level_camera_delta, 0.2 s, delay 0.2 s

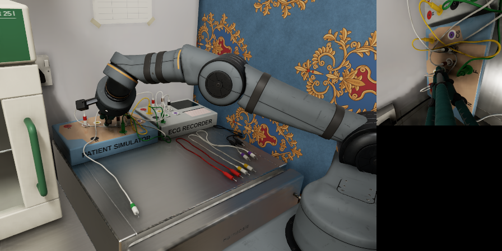R -237 368 841, -34 68 65, 88 46 -2, 15. Camera 451, 2 41 91, 100 -5 0

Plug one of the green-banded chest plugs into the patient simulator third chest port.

R502494496500500500513
